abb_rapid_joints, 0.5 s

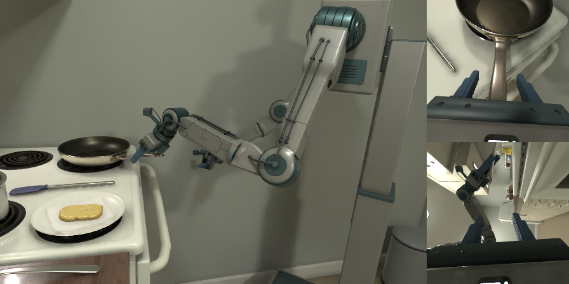R joints 33 -14 18 89 -92 138, 532 151 920, -17 96 21, 4 22 -97, 54. L joints 5 27 101 23 -63 8, 617 414 986, 67 3 -74, 4 -100 0, 70. Torso joints 931. Camera -90 1184 1363, 46 -84 -29, -87 -50 5
T_ROB_R: MoveAbsJ [33.0,-14.5,18.3,88.7,-91.8,138.1], vmax, fine, tool0;
T_ROB_R: g_MoveTo 53.7;
T_ROB_L: MoveAbsJ [5.1,27.3,100.5,22.7,-62.8,8.0], vmax, fine, tool0;
T_ROB_L: g_MoveTo 69.7;
Set_torso [931.3];

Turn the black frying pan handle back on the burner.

T_ROB_R: MoveAbsJ [33.1,-14.5,18.3,88.8,-91.8,138.0], vmax, fine, tool0;
T_ROB_L: MoveAbsJ [2.0,34.4,112.2,26.0,-69.5,15.5], vmax, fine, tool0;
